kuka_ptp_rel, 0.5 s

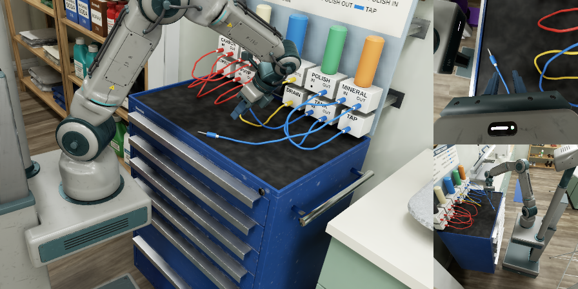R joints 46 23 30 102 14 75 -129, 476 -76 92, -14 48 -86, 96 29 0, 29. Torso joints 508. Base. Camera -207 -839 588, 54 67 -51, 81 -58 8

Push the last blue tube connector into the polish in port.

PTP_REL {A1 -1.24, A2 -1.80, A3 3.57, A4 8.41, A5 -4.40, A6 -1.86, A7 -11.03}
